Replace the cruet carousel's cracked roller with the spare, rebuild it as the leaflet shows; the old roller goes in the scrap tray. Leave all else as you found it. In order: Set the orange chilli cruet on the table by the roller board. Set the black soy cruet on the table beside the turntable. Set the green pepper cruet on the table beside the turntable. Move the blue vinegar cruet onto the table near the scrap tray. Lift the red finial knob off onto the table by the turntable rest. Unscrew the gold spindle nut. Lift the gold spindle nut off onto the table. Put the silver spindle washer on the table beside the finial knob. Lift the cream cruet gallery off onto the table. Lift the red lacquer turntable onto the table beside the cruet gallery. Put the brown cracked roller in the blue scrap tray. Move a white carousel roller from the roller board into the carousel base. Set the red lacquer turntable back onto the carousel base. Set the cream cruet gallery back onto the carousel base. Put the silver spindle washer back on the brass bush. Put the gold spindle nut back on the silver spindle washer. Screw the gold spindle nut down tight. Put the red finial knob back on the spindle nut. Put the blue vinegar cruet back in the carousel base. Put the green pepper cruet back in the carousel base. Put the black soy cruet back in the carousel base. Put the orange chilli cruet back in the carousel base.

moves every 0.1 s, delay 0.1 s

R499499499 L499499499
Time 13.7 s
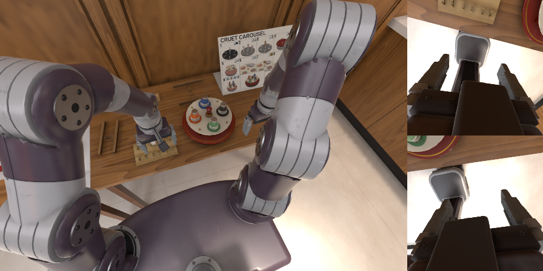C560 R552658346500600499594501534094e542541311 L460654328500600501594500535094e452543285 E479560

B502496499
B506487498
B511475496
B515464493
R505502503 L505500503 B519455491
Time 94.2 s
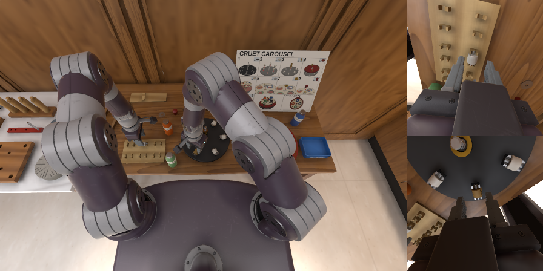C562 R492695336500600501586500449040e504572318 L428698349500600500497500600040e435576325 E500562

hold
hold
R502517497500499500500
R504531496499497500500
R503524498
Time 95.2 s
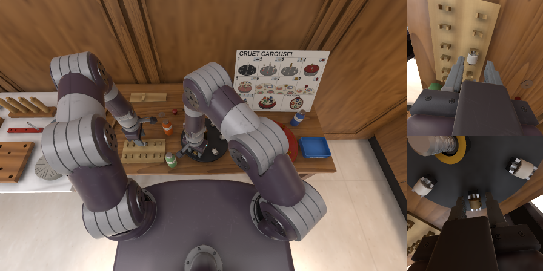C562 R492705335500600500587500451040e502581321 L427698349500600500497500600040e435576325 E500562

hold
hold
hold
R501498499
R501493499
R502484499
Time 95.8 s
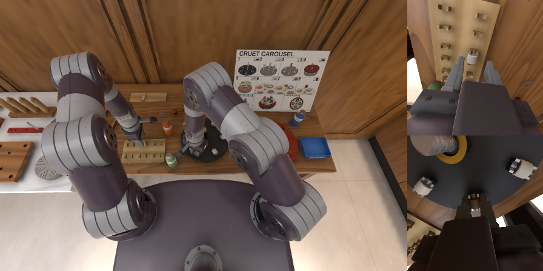C562 R492704335500600500587500451021e503579320 L428698349500600500497500600040e435576325 E500562

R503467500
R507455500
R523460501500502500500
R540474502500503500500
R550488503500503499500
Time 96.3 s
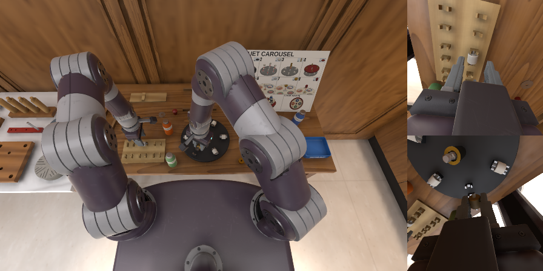C562 R502686336499600500586501449022e513563317 L428698349500600500497500600040e435576325 E500562

R554498503500503499500
R555503503500503499506
R556504503500503499505
R556505503500503499500
R556505502500503499500
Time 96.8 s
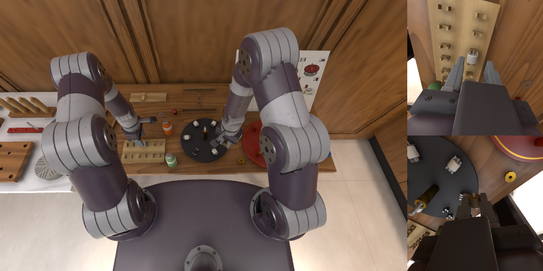C562 R530687337499600500583501444021e533562323 L427698349500600500497500600040e435576325 E500562

R556505502500504499500
R556505502500503499500
R557505501500503500500
R556505501500504500500
R556505502501504499500
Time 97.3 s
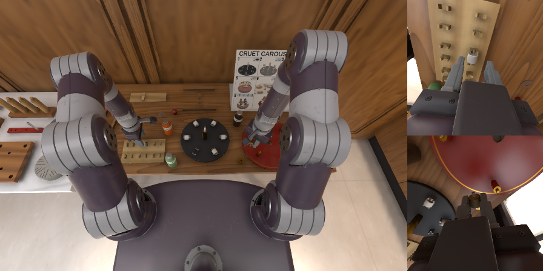C562 R560690339498600500579501439021e558564325 L427698349500600500497500600040e434576325 E500562

R555506501501503499500
R556505501500503499500
R556505501500503499500
R555505502500503498500
R555505502500503498500
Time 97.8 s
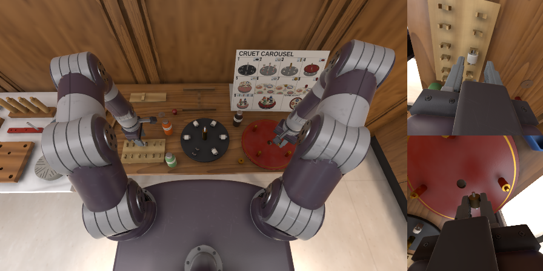C562 R589693340498600500576501435021e579569321 L427698349500600500497500600040e434576325 E500562

R555504502500503499500
R554504502500503499500
R555504502500503499500
R554505502500504499500
R554508502500504499500
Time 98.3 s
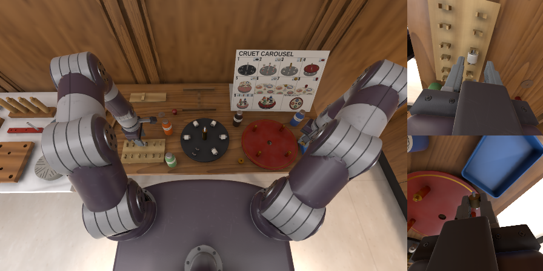C562 R618696341498600500572501430021e595578316 L427698349500600500497500600040e434576325 E500562

R549510502500503498500
R530507501
R510502499
R501499499501500499500
hold
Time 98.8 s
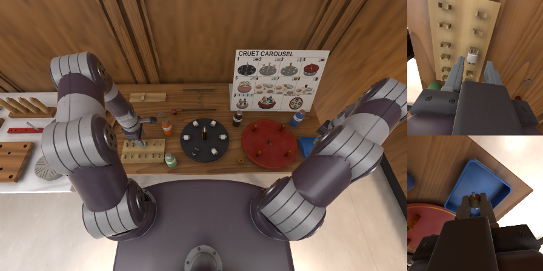C562 R632699341500600500570500428021e601586314 L427698349500600500497500600040e434576325 E500562

hold
hold
hold
R499498500
hold
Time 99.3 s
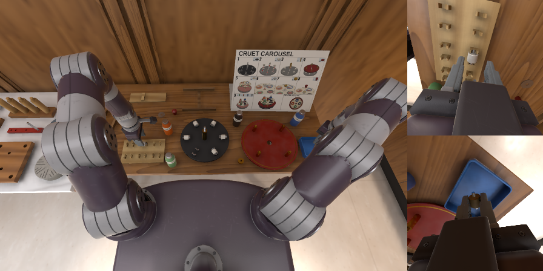C562 R632699342499600500570500428021e601586314 L427698349500600500497500600040e434576325 E500562

hold
hold
L500502497
R500501500 L500505495
R500514500 L499513495
R499525499 L499519498
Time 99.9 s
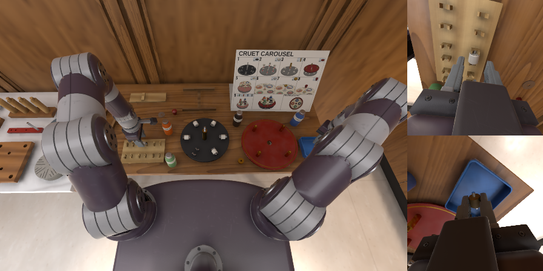C562 R632700342500600500570500428021e602588315 L427700348500600500497500600040e433578326 E500562

R499521499500500499500 L500516499
R499510499 L500509499
hold
R499500498500500500519 L499500499500500500477
hold
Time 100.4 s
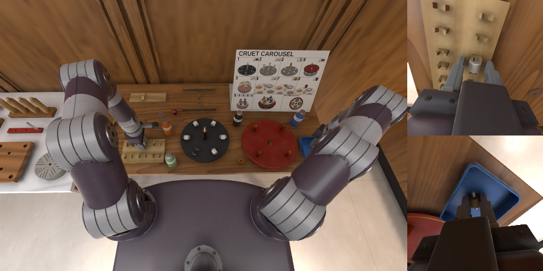C562 R632708342500600500570500428021e603593316 L427706347500600500497500600039e433582327 E500562

hold
L500499499
hold
L499499499500500500496
R499495499 L499498499
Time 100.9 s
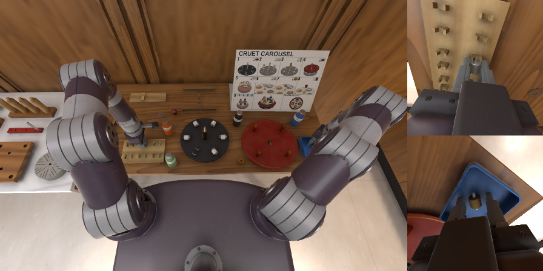C562 R632708342500600500570500428040e603593316 L427706348500600500497500600021e433582327 E500562

R499479499 L499493499
R497463498500500500496 L500484499
R485461494 L504468498500504500500
R473469491 L510457497500510500500
R464481488 L525464494500525500500
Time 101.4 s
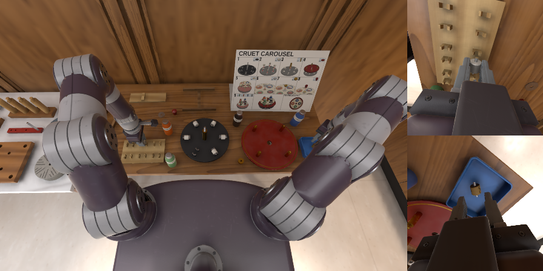C562 R628694340500600500570500428036e598578313 L429696347500600501501499600021e436571322 E500562

R458491486 L540477493499540499500
R457498485 L547490492499546499500
R457501486 L548497492499547499500
R455502485 L548500491500548499500
R458502485 L548501490500548499500
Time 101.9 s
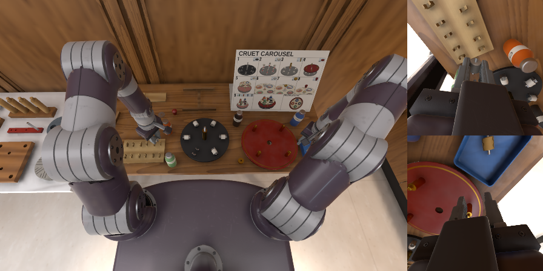C562 R605691334501600500570499428036e587569315 L452687344499600500571501571021e454564319 E500562

R474500490 L548502490499547499500
L549502491499548498500
L549504491500548498500
L548509491500547499500
L542521492500541499500
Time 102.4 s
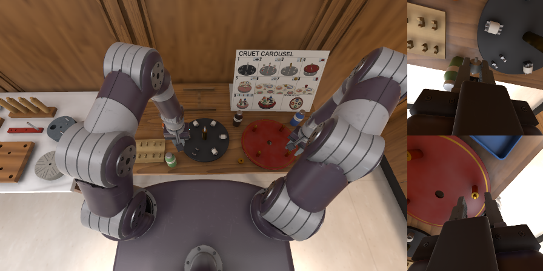C562 R596692331500600499570500428036e584568315 L481690339499600500598501480021e473567317 E500562

L533531494499533499500
L518522496500519499500
hold
hold
L499500499500501499500
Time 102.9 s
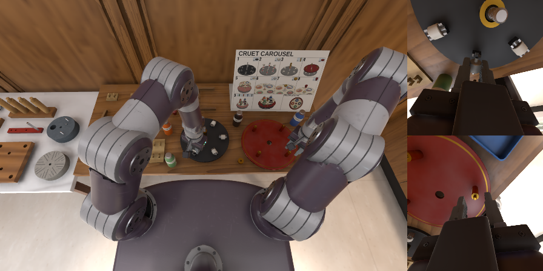C562 R596692331500600499570500428036e584568315 L490698337500600500587501451021e481574318 E500562

hold
L500500500500500500500
hold
L499499499
hold
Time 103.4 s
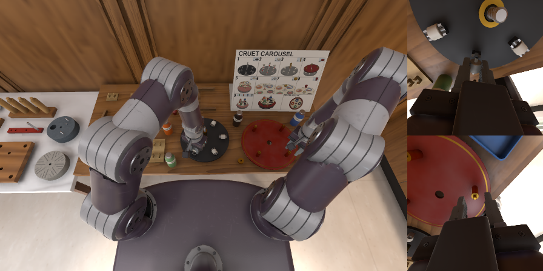C562 R596692331500600499570500428036e584568315 L490699337500600500587500450021e481575319 E500562

hold
R498499499 L499499499
hold
hold
L499499499
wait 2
L499500499
L499502498
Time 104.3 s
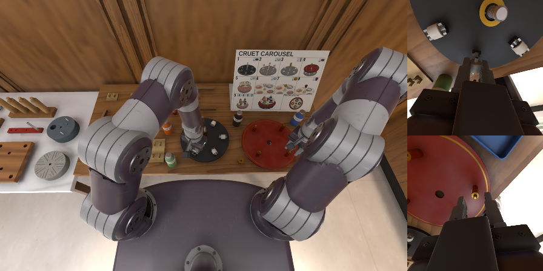C562 R596692331500600499570500428036e584568316 L490698337500600500587500450021e481575319 E500562

L499504497
L499505498
L499505499
L499505499
L499505498
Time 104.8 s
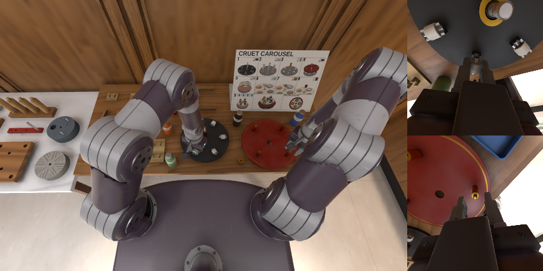C562 R596692331500600499570500428036e584568316 L490701337500600500587500450021e481577320 E500562

L499504499
L499503499
hold
hold
hold
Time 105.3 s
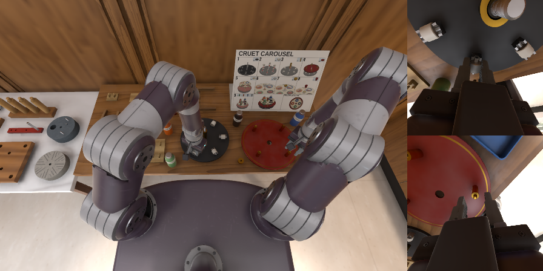C562 R596692331500600499570500428036e584568315 L490703336500600500587500450021e482579320 E500562

R498513498 L500500500
R498526497501499500500 L500502500
R499531498 L500503500
R499529498 L499502499
R498519498
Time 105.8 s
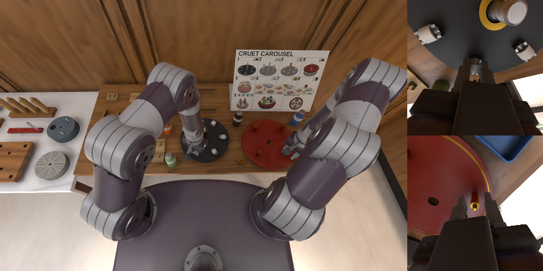C562 R596706330500600500570500429036e587579319 L490705336500600500587500450021e482580320 E500562

R498507498
hold
hold
R500499500
R500499500500500500472 L500500500500500500519
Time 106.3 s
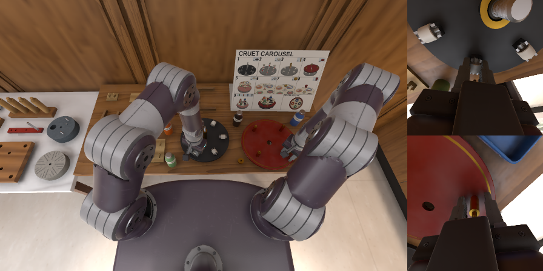C562 R596707330500600500570500429036e588581320 L490704336500600500587500450021e482580321 E500562

hold
L499499499
hold
R499495499 L499487499
R499489499 L499466499
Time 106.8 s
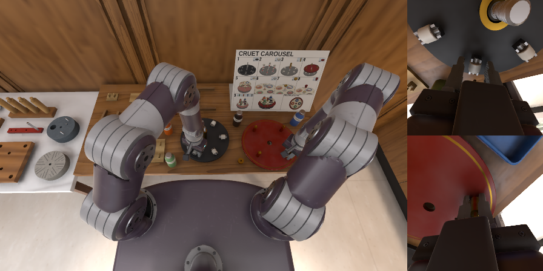C562 R596706330500600500570500429016e588580320 L490702336500600500587500450040e481578319 E500562

R499474500 L495455504500498500500
R498457500 L487456512500496500500
R496446501 L479466522500494500504
R493445501 L471480532499491500500
R483452502e479461485 L467491538499490500500e486500508
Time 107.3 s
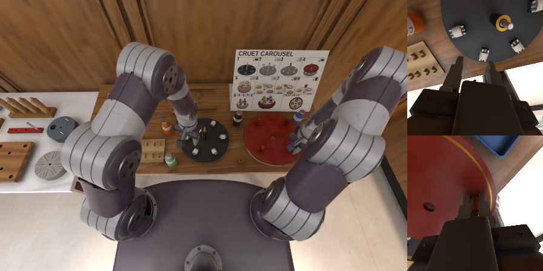C562 R594685330501600500571499429016e581562313 L482683346501600500591500459044e471564317 E500562

R469461504 L466497539500490500500
R459469504 L465500540500489500500
R452476503 L464500540500489501500
R449480503 L465499539501489501500
R448481503 L465499539501489501500
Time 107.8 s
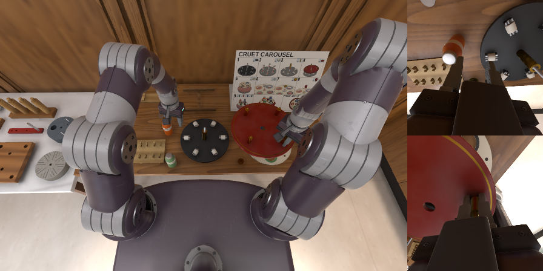C562 R574671332502600499570498429016e563549308 L464683368501600499597499478044e459571326 E500562

R448482503 L465501540501490501500
R449483504 L466502539501490500500
R449483504 L467508537501490500500
R448484504 L469518534501490501500
R447483503 L477531526501493501500
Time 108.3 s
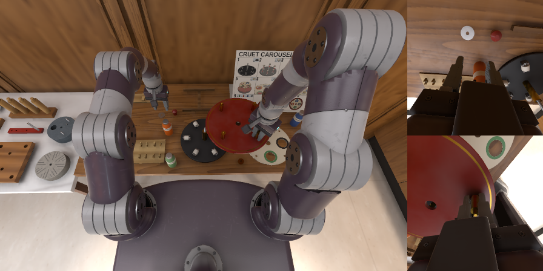C562 R547663334503600499570497429016e545543304 L446687389501600499600499497044e449586336 E500562

R447482503 L489543513
R449487503502499504500 L496537503502499501500
R449496503 L499518499
R459513502 L501503499
R476532501
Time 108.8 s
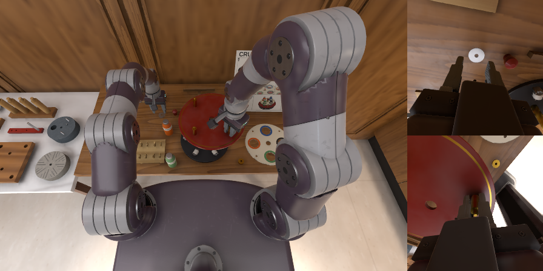C562 R522662336502600499571498429016e532544304 L443701392500600500600500499044e447599339 E500562

R490544501
R497549500
R499537500
R499516499
hold
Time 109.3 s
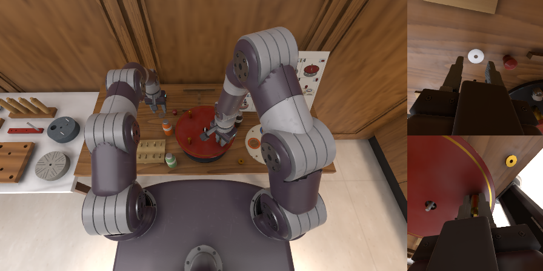C563 R519683336501600499571499430016e526559316 L443702392500600500600500499044e447599339 E500562

hold
hold
hold
R500498500502500502500
R500498501 L501499499
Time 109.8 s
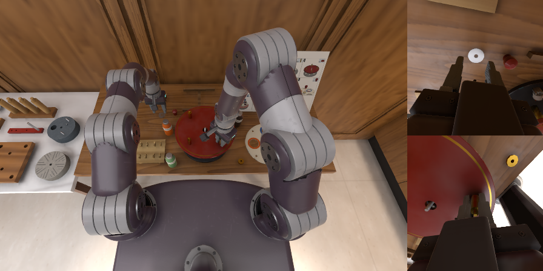C562 R519683337501600500571499429016e526559317 L443702392500600500600500499044e447599339 E500562

L502499499
R500497500
hold
hold
R500497499502500502500
R499497499
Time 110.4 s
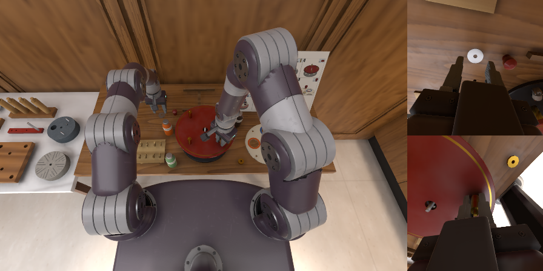C562 R520683337500600500571500430016e526559317 L444702392500600500600500499044e448599339 E500562

R499498498
R499499499
R499500499
R499501500
R499502499
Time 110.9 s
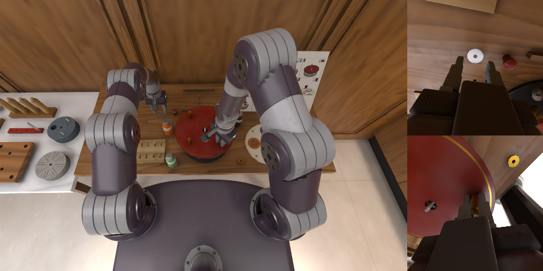C562 R519683337500600500571500430016e526560317 L444702392500600500600500499044e448599339 E500562

R500501499
R500500499
R499499500
hold
R499497499502500502500
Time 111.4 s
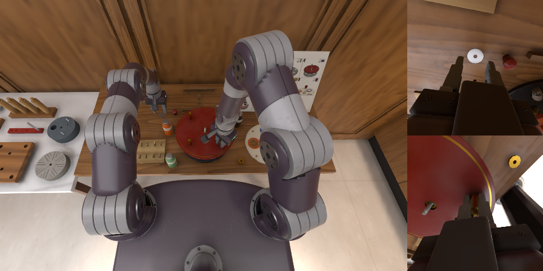C562 R519685337500600500571500430016e525561318 L444702392500600500600500499044e448599339 E500562

hold
R500497500
R500499500
R499508500
R499519500
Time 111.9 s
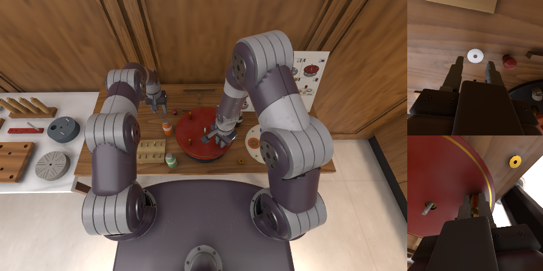C562 R519686337499600501571501430016e525563320 L444702392500600500600500499044e448599339 E500562

R499523499
R499522500
R499514501
R499505500
R499500500
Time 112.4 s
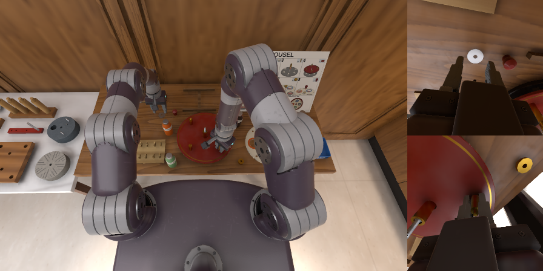C562 R520698336499600501571501429016e524572324 L444702392500600500600500499044e448599339 E500562

R499502501499500499520
hold
hold
hold
R504497499501500500540
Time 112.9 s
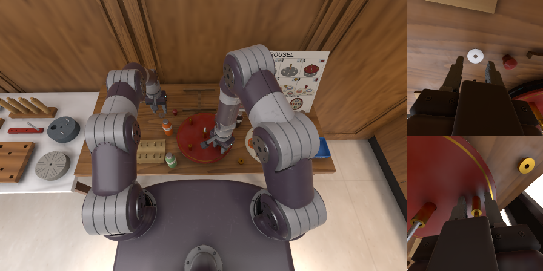C562 R519699337500600500571500429036e523573325 L444702392500600500600500499044e448599339 E500562

R521493505501500500540
R540491512500500500519
R551496514
R555502515
R555504514
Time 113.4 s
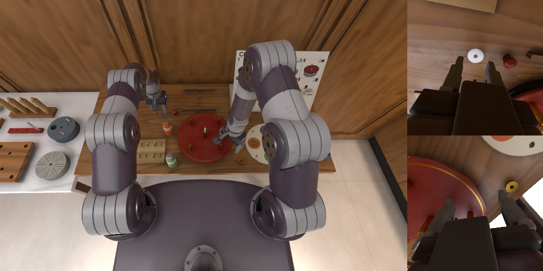C562 R536696342499600500571501430085e541571328 L444702392500600500600500499044e447599339 E500562

R554505514
R554506514
R554506514
R554505514
R555505515
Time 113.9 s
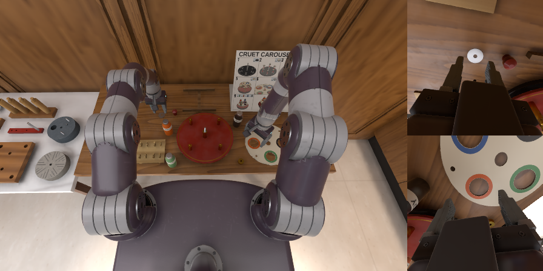C562 R568700351498600500571501429085e563577330 L443702392500600500600500499044e447599339 E500562

R554505515
R550505514501500498500
R531503508
hold
R501498499
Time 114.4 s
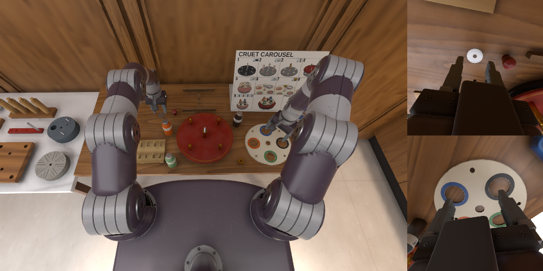C562 R588702357499600501571501430085e575582329 L443702392500600500600500499044e447599339 E500562

hold
hold
hold
R499515498499500500500
R499528498
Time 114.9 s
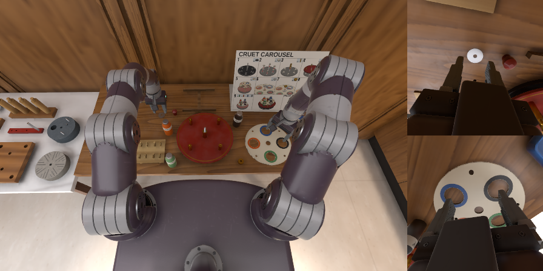C562 R588703357500600501571501429085e576585330 L443702392500600500600500499044e447599339 E500562

R499522498
R499509498
hold
R500499499
hold
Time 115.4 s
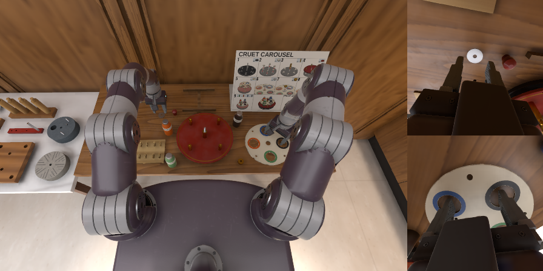C562 R588711356499600500571500429085e576590331 L443702392500600500600500499044e447599339 E500562

R500499500500500499469
hold
R499499499500500500500
hold
R500498499
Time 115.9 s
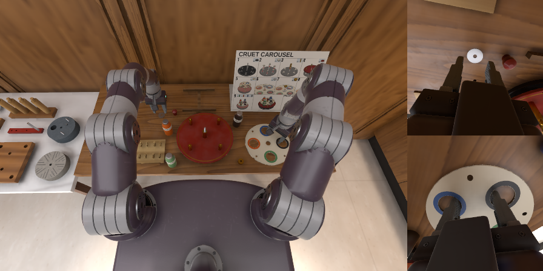C562 R588711356500600500571500430063e576590331 L443702392500600500600500499044e447599339 E500562

R500492499
R500483499
R499467499
R498453499
R493449500
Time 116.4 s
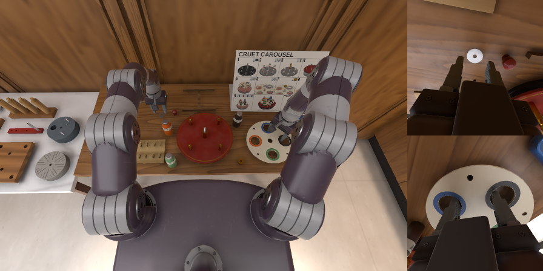C562 R588698356500600500571500430063e574579327 L443702392500600500600500499044e447599339 E500562

R486452500
R474459501
R462467502
R455474502
R452479502
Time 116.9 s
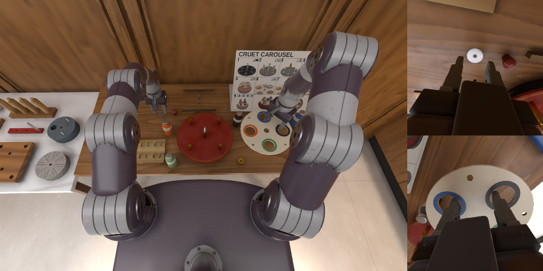C562 R572678358501600500571499429063e562562322 L443702392500600500600500499044e447599339 E500562

R451481502
R451482502
R450482502
R450482502
R451482502
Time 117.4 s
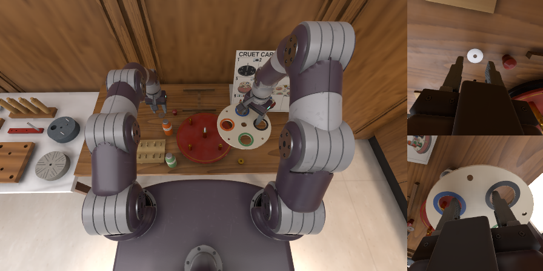C562 R546669360501600500571499429063e545555319 L443702392500600500600500499044e447599339 E500562

R450482502
R450483502500500502500
R451485502
R451493502
R454504502
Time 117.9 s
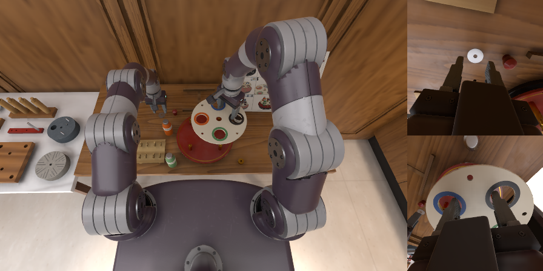C562 R517662362501600500571499429063e531554316 L444702392500600500600500499044e447599339 E500562

R469523501
R486540500500500501500
R496548499
R500546498
R501528498
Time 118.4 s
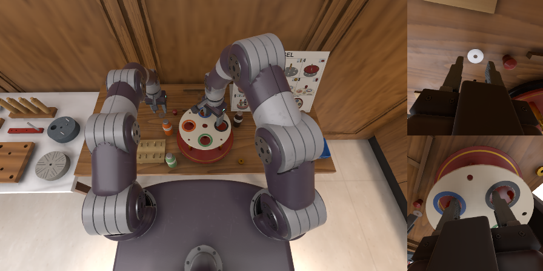C562 R511682362501600499571499429063e524568324 L444702392500600500600500499044e448599339 E500562

R500509498
hold
hold
hold
hold
